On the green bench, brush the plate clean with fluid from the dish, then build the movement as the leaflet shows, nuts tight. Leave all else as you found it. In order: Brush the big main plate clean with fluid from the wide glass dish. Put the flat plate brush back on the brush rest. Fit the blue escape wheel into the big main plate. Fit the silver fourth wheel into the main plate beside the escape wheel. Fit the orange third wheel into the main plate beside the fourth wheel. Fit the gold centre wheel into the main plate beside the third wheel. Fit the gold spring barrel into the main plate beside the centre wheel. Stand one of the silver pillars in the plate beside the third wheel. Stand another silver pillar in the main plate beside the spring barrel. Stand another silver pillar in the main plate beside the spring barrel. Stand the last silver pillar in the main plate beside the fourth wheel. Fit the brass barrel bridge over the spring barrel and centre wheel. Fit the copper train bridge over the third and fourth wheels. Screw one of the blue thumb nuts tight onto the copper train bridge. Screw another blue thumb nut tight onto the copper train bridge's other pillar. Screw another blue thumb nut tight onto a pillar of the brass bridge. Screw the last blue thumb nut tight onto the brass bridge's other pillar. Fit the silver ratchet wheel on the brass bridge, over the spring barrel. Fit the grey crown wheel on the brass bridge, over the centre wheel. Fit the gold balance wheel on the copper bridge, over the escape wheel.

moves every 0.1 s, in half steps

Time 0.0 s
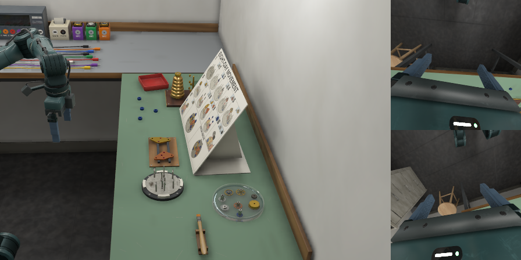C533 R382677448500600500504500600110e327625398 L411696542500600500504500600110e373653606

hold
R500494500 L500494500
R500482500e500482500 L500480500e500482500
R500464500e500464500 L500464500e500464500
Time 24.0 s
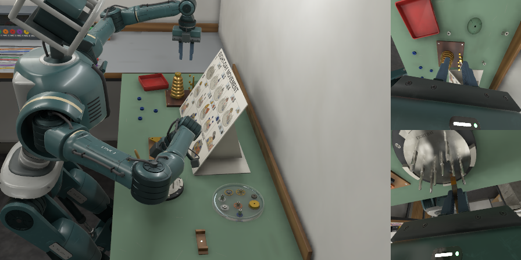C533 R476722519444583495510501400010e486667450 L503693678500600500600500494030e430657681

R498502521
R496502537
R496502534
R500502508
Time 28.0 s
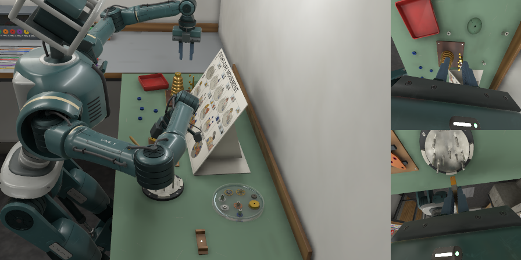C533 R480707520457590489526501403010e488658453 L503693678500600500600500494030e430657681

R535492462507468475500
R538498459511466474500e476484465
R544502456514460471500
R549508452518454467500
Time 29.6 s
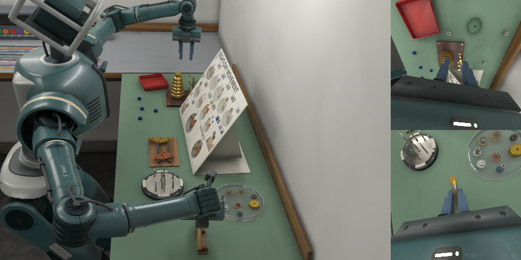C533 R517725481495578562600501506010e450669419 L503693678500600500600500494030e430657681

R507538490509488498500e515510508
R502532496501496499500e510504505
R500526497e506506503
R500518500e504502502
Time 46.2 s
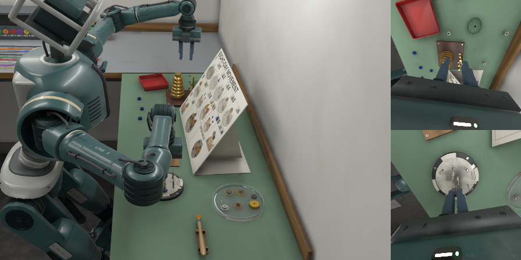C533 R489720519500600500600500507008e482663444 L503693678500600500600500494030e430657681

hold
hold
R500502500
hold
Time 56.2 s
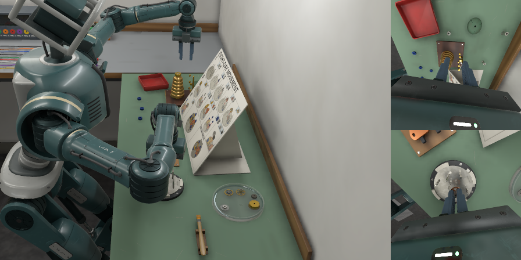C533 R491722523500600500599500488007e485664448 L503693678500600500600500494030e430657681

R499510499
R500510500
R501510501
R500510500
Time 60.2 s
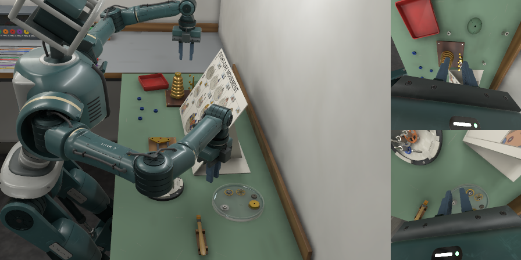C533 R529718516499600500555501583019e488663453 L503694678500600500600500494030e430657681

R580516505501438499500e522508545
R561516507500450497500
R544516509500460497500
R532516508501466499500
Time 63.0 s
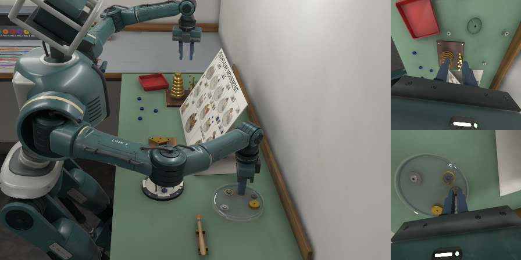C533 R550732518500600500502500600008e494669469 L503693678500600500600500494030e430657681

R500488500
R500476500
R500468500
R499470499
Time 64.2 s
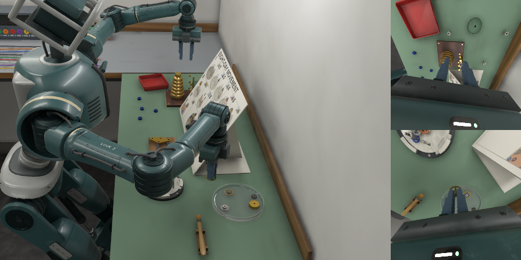C533 R523715517501600500545500589008e487662451 L503693678500600500600500494030e430657681

R401486534499562501500
R401490537499562501500e503486506
R401496534501560501500
R404504529501554501500
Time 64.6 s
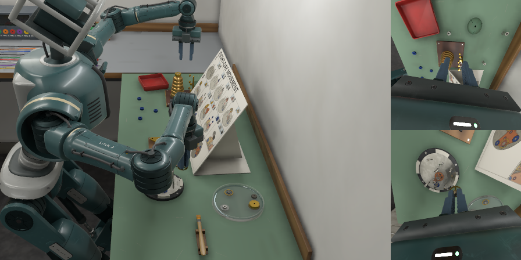C533 R504713524501600499577500563008e487660451 L503694678500600500600500494030e430658681

R421512518500540503500
R440522509500528503500
R466526504501516501500
R489524502500506500500
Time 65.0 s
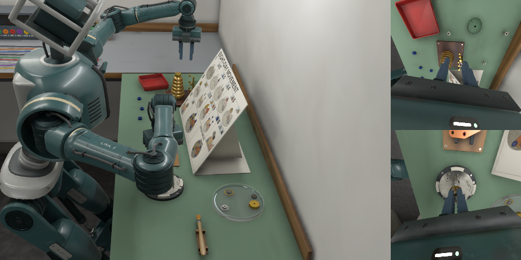C533 R488717527500600500592500539008e488662452 L503693678500600500600500494030e430658681

R499514501
R500506500
hold
hold
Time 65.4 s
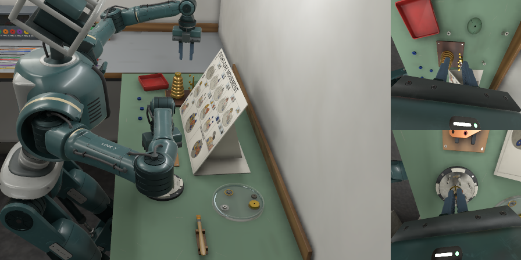C533 R488719527500600499592500539008e488663453 L503693678500600500600500494030e430658681

hold
hold
hold
R501502499
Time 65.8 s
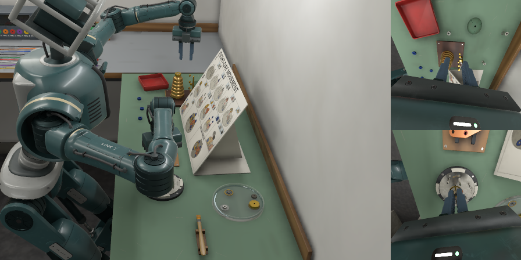C533 R488719527500600499592500539008e488663453 L503693678500600500600500494030e430658681

hold
R503504497
R503508497
R500510497
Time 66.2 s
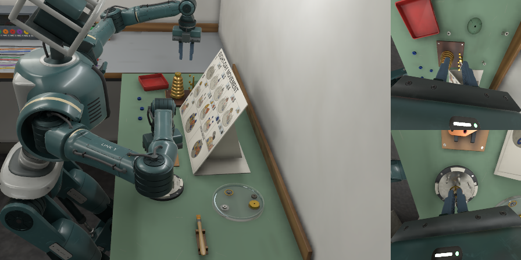C533 R488720527500600499592501539008e488663452 L503693678500600500600500494030e430658681

R500510500
R501510501
R501512501
R500512500
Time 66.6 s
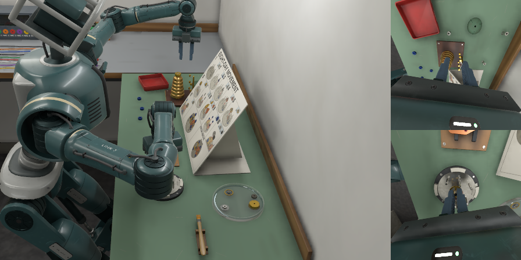C533 R488722527500600499592501539008e488665452 L503693678500600500600500494030e430658681

R500510500
R500510500
R500512500
R500512500
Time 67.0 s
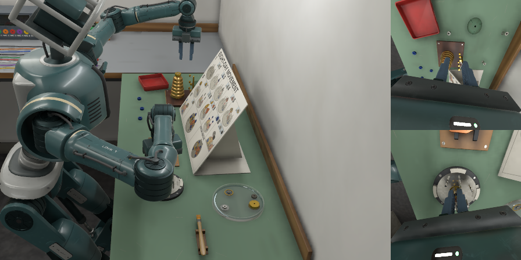C533 R488725527500600499592500539008e487666452 L503693678500600500600500494030e430658681

R500510500
R500510500
R500510500
R500508500
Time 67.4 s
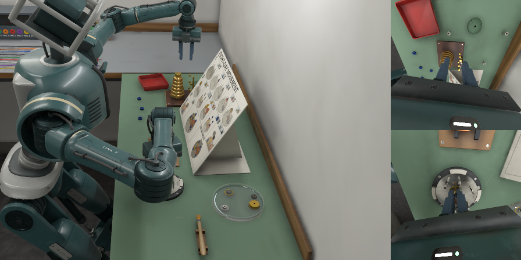C533 R488727527500600499592500539008e487667452 L503693678500600500600500494030e430658681

hold
hold
R500502500500500500510
R500502500500500500507
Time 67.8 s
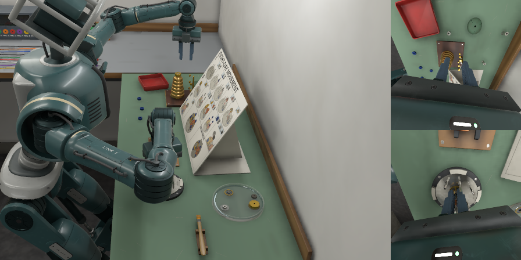C533 R488728527500600499592500539013e487668452 L503693678500600500600500494030e430658681

hold
hold
R500498500
R500486500
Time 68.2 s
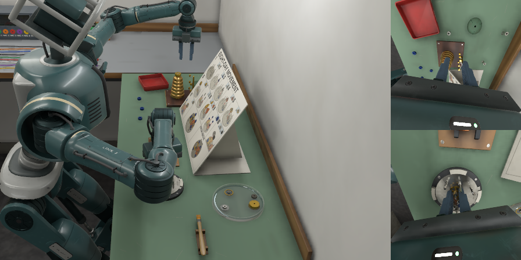C533 R488728527500600499592500539015e487668452 L503693678500600500600500494030e430658681

R500472500
R500462500
R501456499
R506462497500504500500
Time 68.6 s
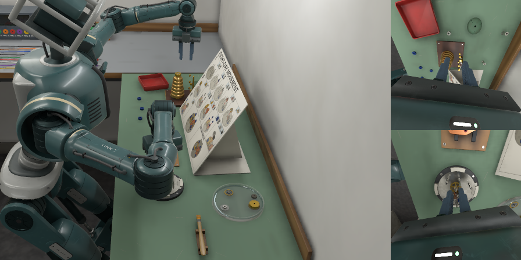C533 R488720527500600499592500539015e487664452 L503693678500600500600500494030e430658681

R516466496500510500500
R539464489500526500500
R563460480500542500527e491476484
R585462471500554500500e491476487
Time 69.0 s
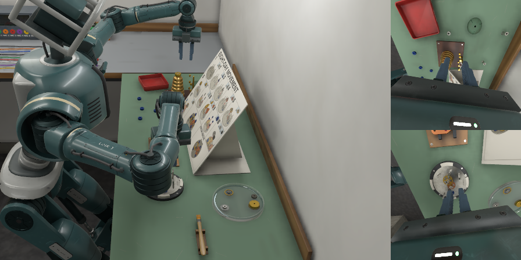C533 R497712524500600500598500521018e486660450 L503693678500600500600500494030e430657681

R597468470500562500500e493480490
R602476469500566500500
R603482467500568500500
R603492467500568500500
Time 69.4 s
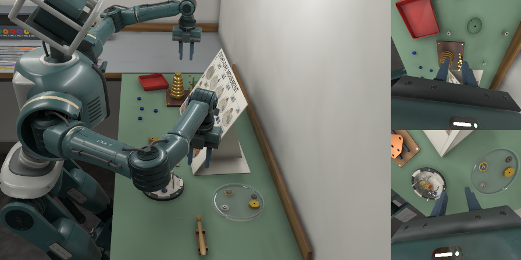C533 R519706517499600500596501471042e486657450 L503693678500600500600500494030e430657681

R606498467500568500500
R603508467500568500500
R603520467499568499500
R599536468499564499500
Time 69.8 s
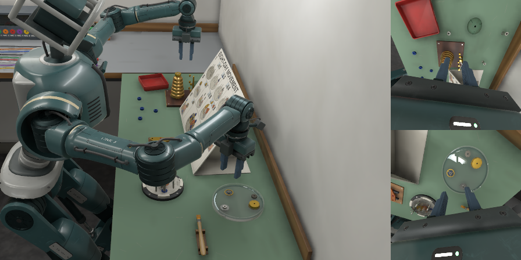C533 R542707509499600500568501427042e489657456 L503693678500600500600500494030e430657681

R590550474499558499500
R569566480499544499500
R549574488500530497500
R527562494500518497500
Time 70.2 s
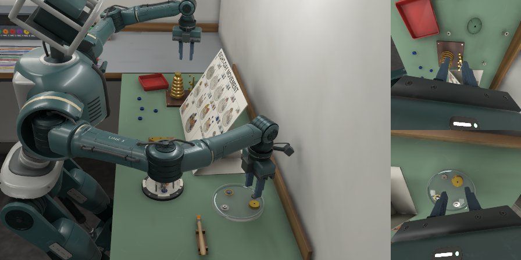C533 R558720504500600501538501408042e493663465 L503693678500600500600500494030e430657681

R511542498
R503520500
R501508501500500500500
hold
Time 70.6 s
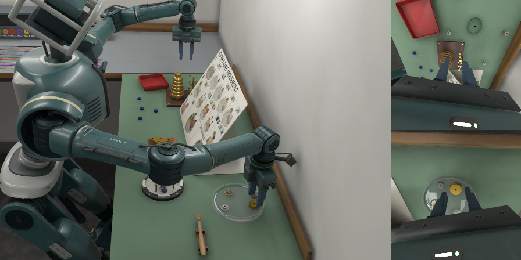C533 R559726503500600500535500406042e494666467 L503693678500600500600500494030e430657681

hold
hold
R494506497
R489514497
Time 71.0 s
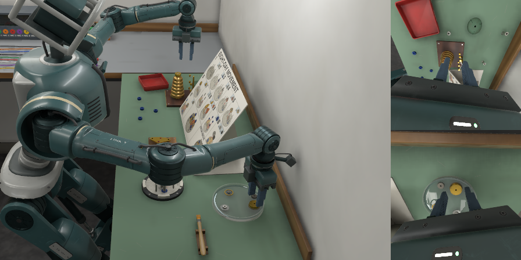C533 R559726503500600500535500406042e494666466 L503693678500600500600500494030e430657681

R492524497
R499528499
R506520503
R510508505
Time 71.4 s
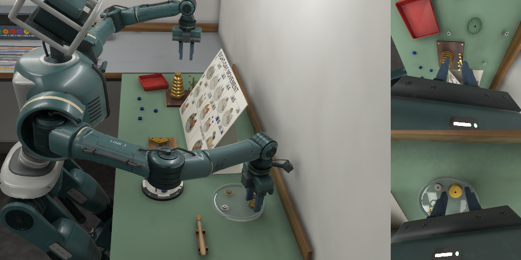C533 R558731503500600500535500406042e494669466 L503693678500600500600500494030e430657681

R506504503
hold
hold
R501502499500500500477
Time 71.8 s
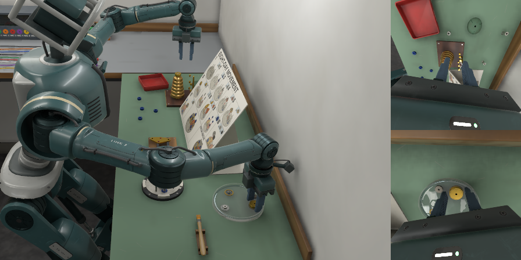C533 R559732504500600500535500406042e494669467 L503693678500600500600500494030e430657681

hold
hold
hold
hold
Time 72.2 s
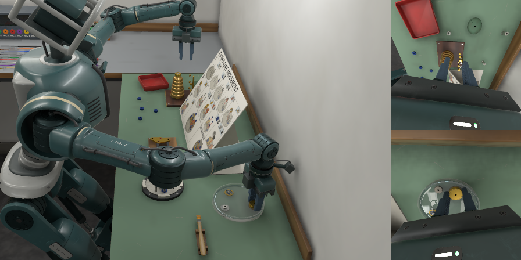C533 R559732503500600500535500406029e494669467 L503693678500600500600500494030e430657681

hold
hold
hold
R499488501
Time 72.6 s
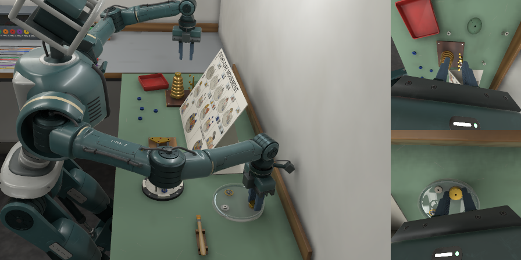C533 R559732503500600500535500406029e494669467 L503693678500600500600500494030e430657681

R500474500
R500466500
R499462501
R493452504500498500500
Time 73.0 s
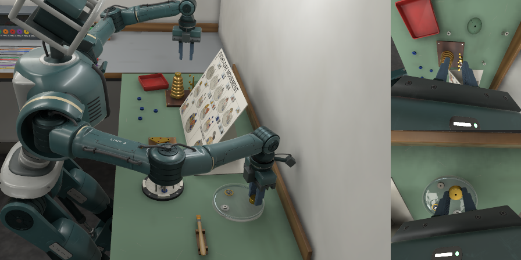C533 R559725504500600500535500406029e494666466 L503693678500600500600500494030e430657681

R484442506500496500500
R464434514500494500500
R442432523500492500500
R424440530499488501500
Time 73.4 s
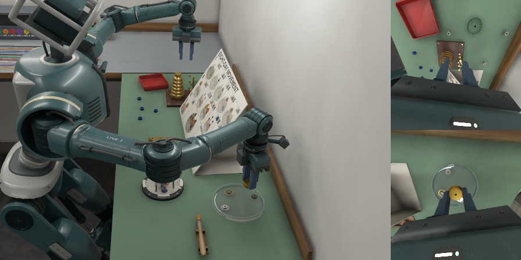C533 R551711507501600500539500408029e492660461 L503693678500600500600500494030e430657681

R412454535499486501500e483472467
R405468539499486501500
R404478540500486503500
R404488540501486501500
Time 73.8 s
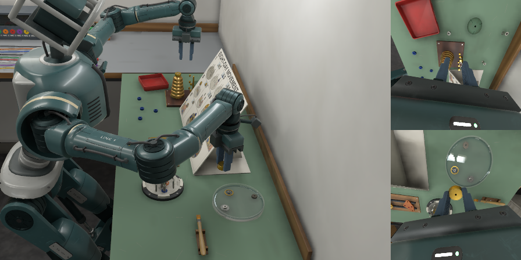C533 R531704515500600500549499413029e488655454 L503693678500600500600500494030e430657681

R401496540501484501500
R404504540499484501500
R402512541499486501500
R402522541500486503500
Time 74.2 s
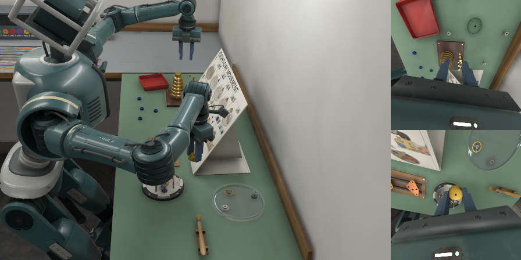C533 R512704523500600499558499418029e488655453 L503693678500600500600500494030e430657681

R409530538501486501500
R422542534501488501500
R438548527499490501500e512514519
R464542517
